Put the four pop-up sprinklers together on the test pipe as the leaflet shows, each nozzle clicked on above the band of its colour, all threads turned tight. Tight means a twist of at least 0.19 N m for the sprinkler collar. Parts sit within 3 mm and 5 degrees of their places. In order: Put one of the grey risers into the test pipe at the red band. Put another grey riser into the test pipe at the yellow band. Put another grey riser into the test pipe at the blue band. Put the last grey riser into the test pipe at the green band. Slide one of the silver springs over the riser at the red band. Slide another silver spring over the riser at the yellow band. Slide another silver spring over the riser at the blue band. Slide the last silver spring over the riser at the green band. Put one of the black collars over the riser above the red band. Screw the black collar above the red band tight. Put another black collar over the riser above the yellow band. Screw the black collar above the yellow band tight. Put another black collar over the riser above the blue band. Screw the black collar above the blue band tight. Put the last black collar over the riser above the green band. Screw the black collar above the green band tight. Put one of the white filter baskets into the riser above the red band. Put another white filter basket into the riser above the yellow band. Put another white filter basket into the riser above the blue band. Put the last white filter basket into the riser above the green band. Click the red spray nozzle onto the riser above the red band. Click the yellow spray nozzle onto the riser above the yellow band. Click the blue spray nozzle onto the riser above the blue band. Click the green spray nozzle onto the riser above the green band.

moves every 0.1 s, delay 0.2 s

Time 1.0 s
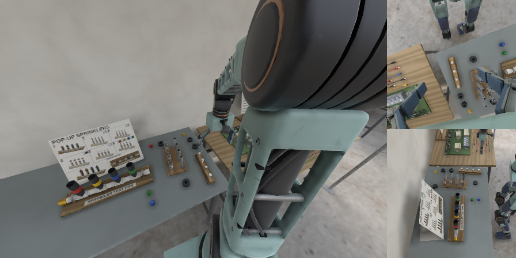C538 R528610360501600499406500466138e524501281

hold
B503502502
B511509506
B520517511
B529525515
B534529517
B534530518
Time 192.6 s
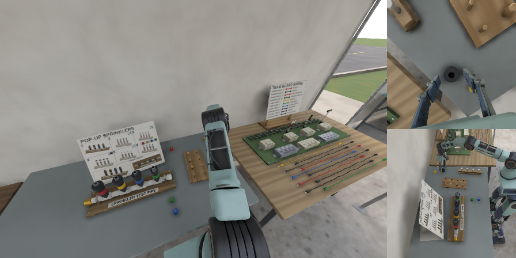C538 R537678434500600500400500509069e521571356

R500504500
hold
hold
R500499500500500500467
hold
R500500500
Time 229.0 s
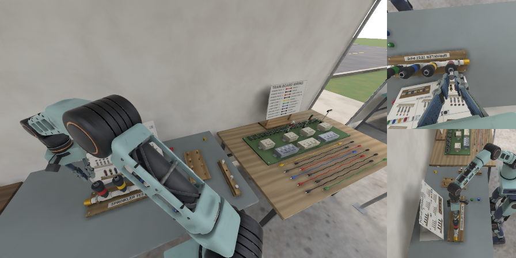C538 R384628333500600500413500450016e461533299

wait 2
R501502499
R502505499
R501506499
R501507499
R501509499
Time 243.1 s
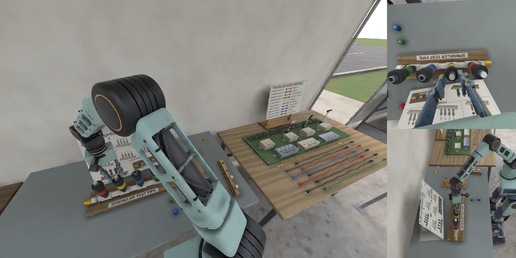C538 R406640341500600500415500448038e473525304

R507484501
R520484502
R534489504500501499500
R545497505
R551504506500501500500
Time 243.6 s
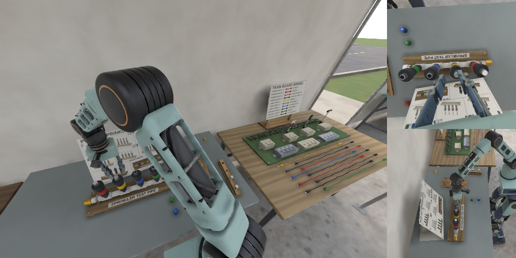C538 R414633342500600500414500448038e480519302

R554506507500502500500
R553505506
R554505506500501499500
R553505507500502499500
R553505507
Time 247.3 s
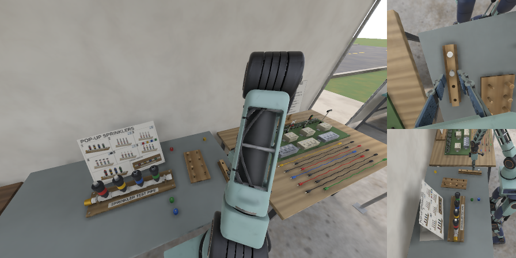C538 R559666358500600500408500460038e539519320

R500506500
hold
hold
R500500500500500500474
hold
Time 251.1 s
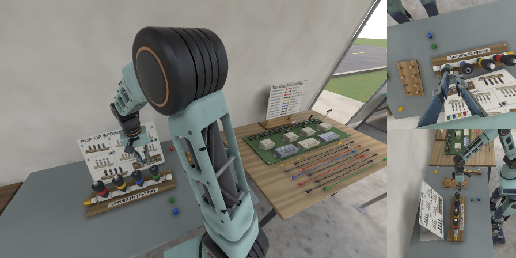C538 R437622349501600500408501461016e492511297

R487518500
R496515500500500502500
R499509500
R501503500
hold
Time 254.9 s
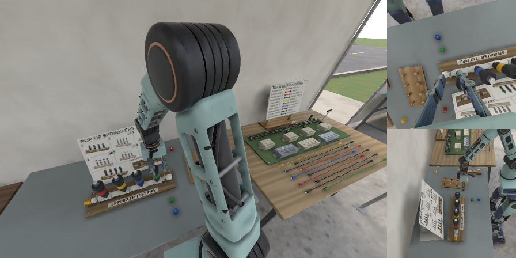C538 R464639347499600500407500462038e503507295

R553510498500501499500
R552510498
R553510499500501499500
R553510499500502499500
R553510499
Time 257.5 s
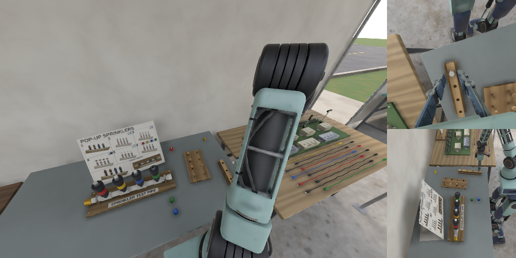C538 R562664344500600500405500470038e541514313

R499510500
R500505500
hold
hold
R499500500500500500474
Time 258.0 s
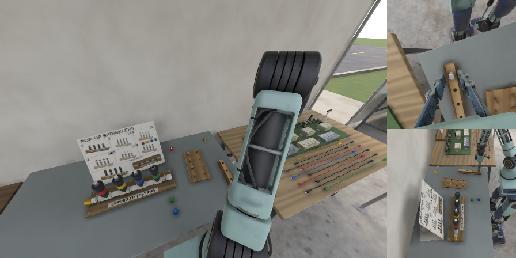C538 R562669343500600500405500470038e543517316

hold
R500500500
hold
hold
hold
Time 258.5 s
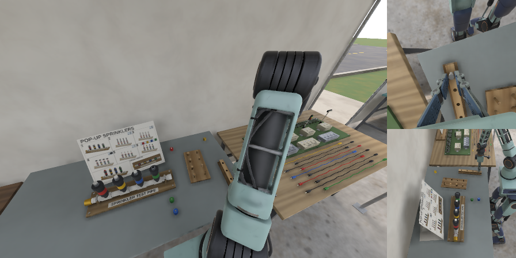C538 R562669343500600500405500470016e543517316

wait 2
R500493500
R499485500
R494475500
R487469501
R472473503
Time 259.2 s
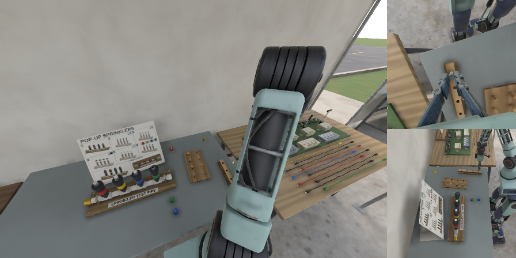C538 R561663343500600500405500470016e539513311

R458481504
R450485505
R450486505
R449486505
R450486505
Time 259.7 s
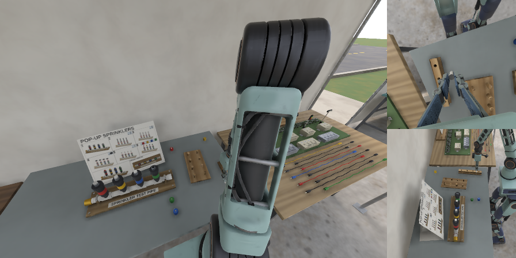C538 R539651346501600500405501470016e525506300

R450486505
R450485505
R450485505
R450485505
R450486506
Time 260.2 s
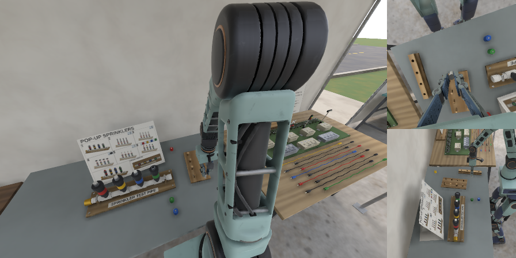C538 R512643349501600500405501470016e517504293

R450486506
R451486505499500502500
R450485505
R450485505
R450485505
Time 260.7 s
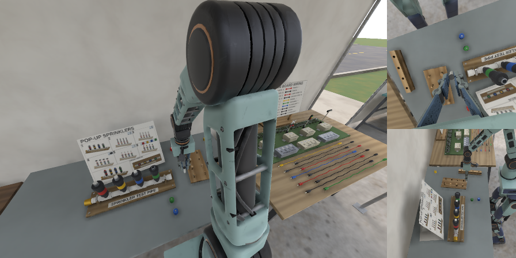C538 R484635352500600500405500470016e511505293

R450486505
R451486505
R454487505
R458489504
R470497503
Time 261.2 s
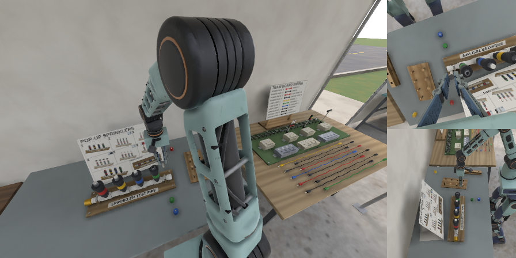C538 R457627355501600500405500470016e502508296

R481504502
R492507501
R498506500
hold
hold
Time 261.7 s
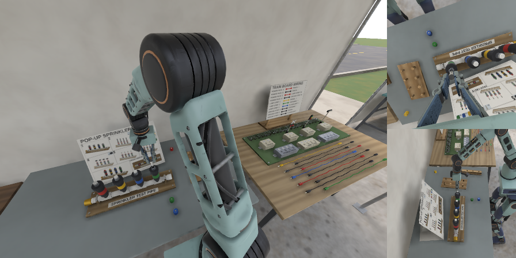C538 R447628356500600500405500470016e497510299

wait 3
R500504500
R501508499
R501510499
R500511500
R500515501
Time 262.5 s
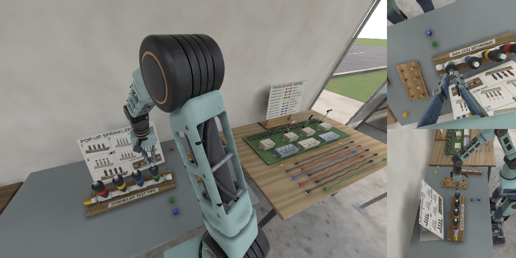C538 R448630355500600500405500470016e496511300

R500518501
R500515500
R500511499
hold
R500501500
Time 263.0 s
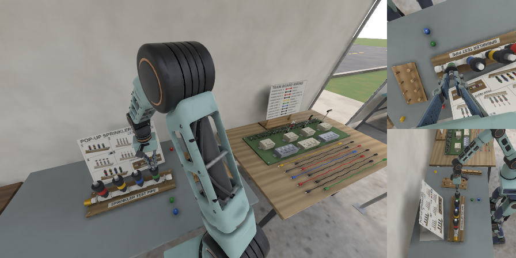C538 R448638355500600500405500470016e493513304

hold
hold
R500500500500500500531
hold
hold
hold
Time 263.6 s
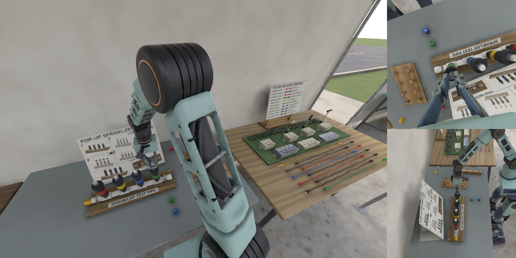C538 R448639355500600500405500470023e493513304

hold
hold
R500496500
R500490500
R501486506500498500500
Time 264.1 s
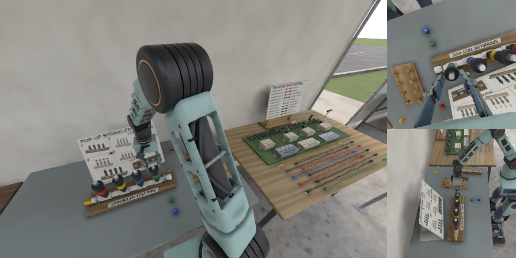C538 R448639355500600500405500470047e494513303

R502485516500495500500
R505492529500493500500
R507502541500490500500
R508509549500488500500
R508512551500487500500
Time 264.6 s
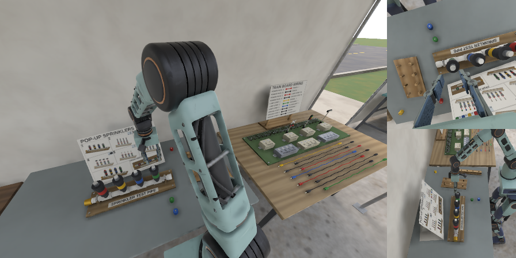C538 R449633365500600500407500462047e495515309

R508512551501487500500
R508511551501487500500
R508511551501487500500
R508512551501488500500
R508515549501488500500
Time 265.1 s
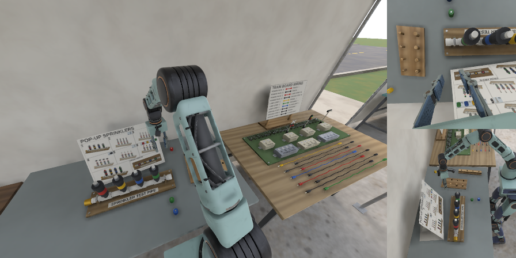C538 R454639393500600499420500440047e494530328

R507519548501488500500
R506527542501489501500
R505536535502491501500
R504541526502494500500
R502543517501497500500
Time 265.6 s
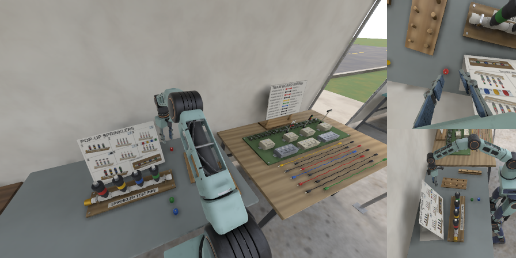C538 R458651417500600499435499424047e494553345

R500538509501498500500
R499529503
R499517500
R500509500
R500504500
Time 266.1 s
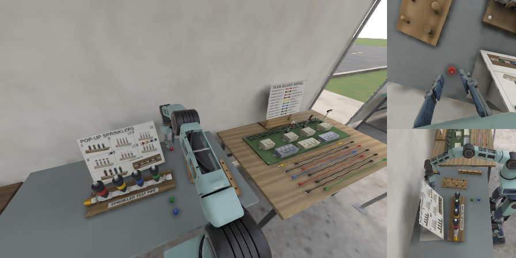C538 R459671424501600499439500421047e492568350

hold
hold
hold
hold
hold
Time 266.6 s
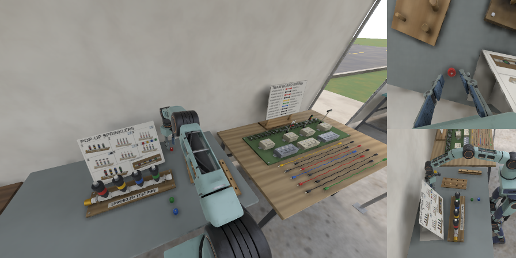C538 R459672424501600500439500421047e492568350

R500504499
R501510499
R501515499
R501518499
R501515499
R500510500
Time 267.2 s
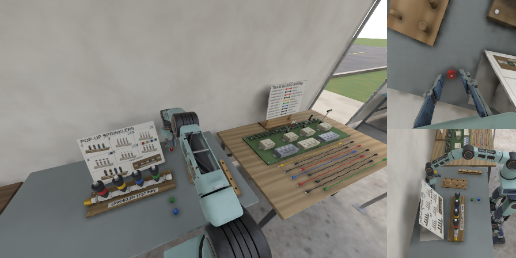C538 R459678423501600500439500421047e492571350

hold
hold
R500500500500500501468
hold
hold
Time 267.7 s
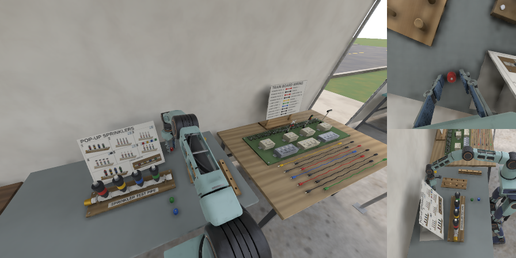C538 R459681423500600500439500421047e492573351

hold
hold
hold
hold
hold
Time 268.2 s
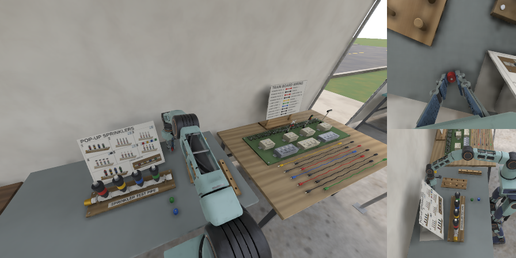C538 R459681423500600500439500421025e492572351

R500493500
R500484500
R500471499
R500460499
R500451500
R500448498
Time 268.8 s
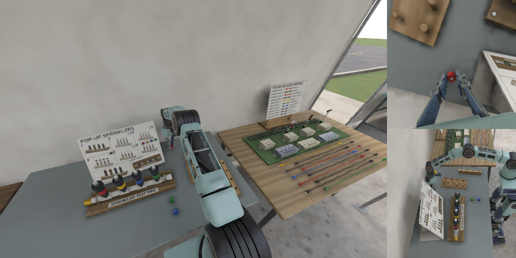C538 R459671423499600500439500421025e493567350

R496450494
R491453488
R483458479
R476467471
R471477466
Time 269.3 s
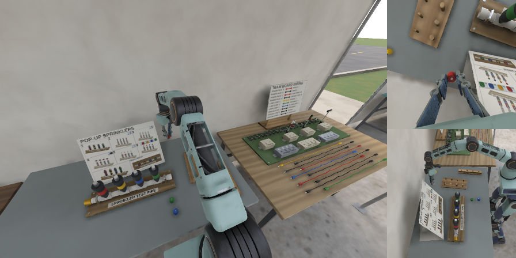C538 R457644420499600500439500421025e494551344

R469488462
R468494461
R467496460
R466498460
R466498460
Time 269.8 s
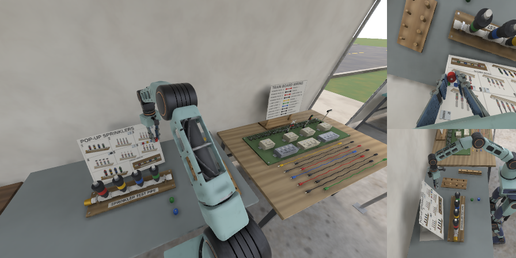C538 R438635398500600500439500421025e487535330

R467498460
R467497460
R467497459
R467497460
R467498461
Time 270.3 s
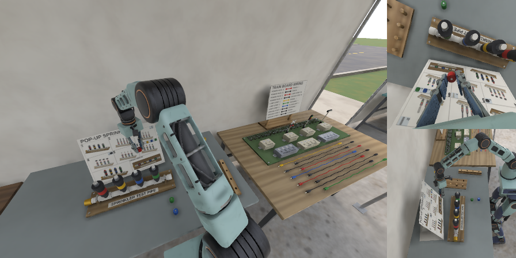C538 R419633375500600500439500421025e480530319

R466498460499500500500
R466498459
R467497460
R467497460
R467497460
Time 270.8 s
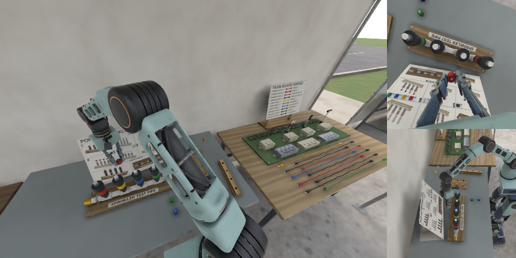C538 R401632353500600500439500421025e471530310

R469498462
R471499466
R479504475
R488510486
R495509495
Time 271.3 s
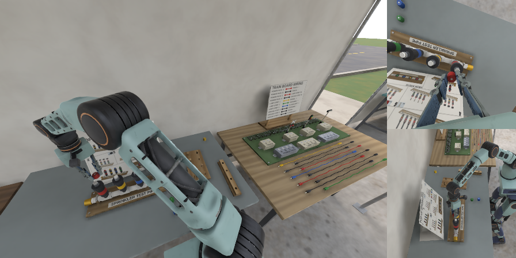C538 R386631336500600500439500421025e464532303

R499506498
hold
hold
hold
hold
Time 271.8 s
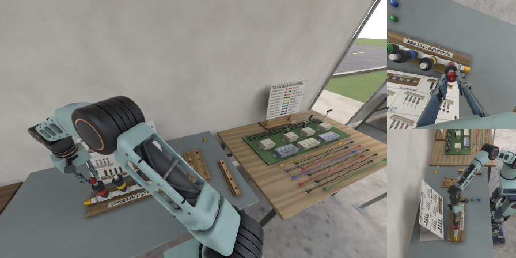C538 R384635333500600500439500421025e461534302

hold
R500504500
R501509500
R501511500
R500511501
R500510500
R500509500
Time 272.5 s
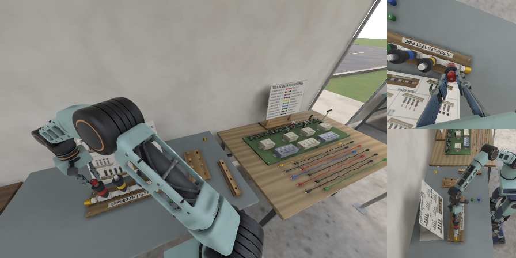C538 R384639333500600500439500421025e461536303

R500511500
R500513500
hold
R501509500
hold
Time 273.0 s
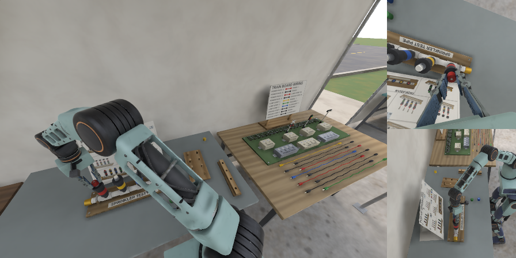C538 R384641333499600500439500421025e460537303

hold
R500503500
R501499500
R501497500
R500496500
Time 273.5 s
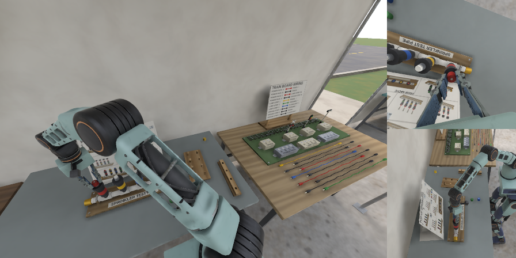C538 R384641333500600500439500421025e460536303

hold
hold
R500501500500500500500
R500503500500500500522
R500503500
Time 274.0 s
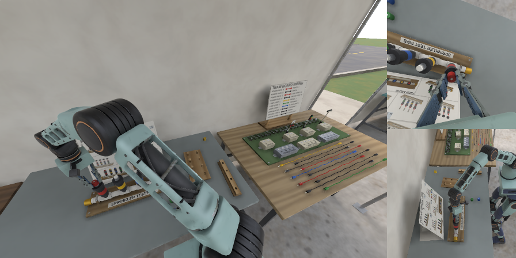C538 R384641333500600500439500421025e460536303

R500502500
hold
hold
hold
R500499500
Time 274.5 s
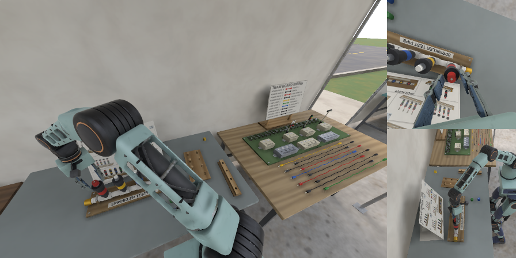C538 R384642333500600500439500421047e460537303

R500493500
R501484500
R504472502
R509466507500501500500
R520474517500502501500
R532490527501503501500
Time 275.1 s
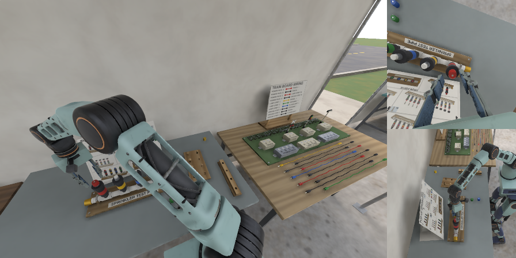C538 R386630335500600500439500421047e464532302

R538503533501503501500
R540509533501503501500
R539511533501503501500
R539511533501503501500
R540511534501504501500
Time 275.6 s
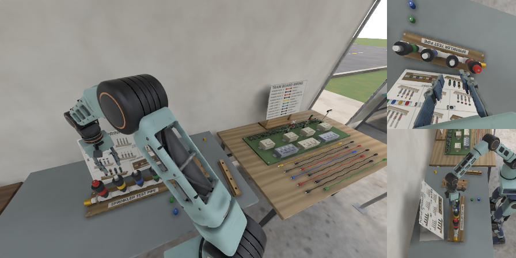C538 R406631351497600502434500425047e476524307

R540511533502504501500
R540511533502503501500
R540512534501503500500
R540512534501503500500
R540512534502504501500
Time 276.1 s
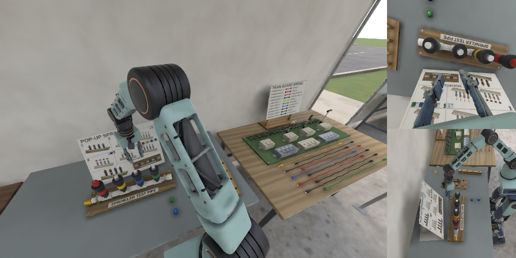C538 R428637369495600504430500429047e486522313

R539511533502504501500
R540511534501503501500
R540511534501503501500
R540511534502504501500
R540511533502504501500
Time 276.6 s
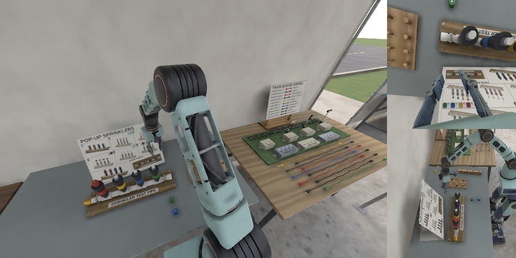C538 R450644388493600507425499433047e495524322

R540511533502503501500
R541511534502503501500
R540511534502503501500
R540511533502503501500
R540511533502504501500
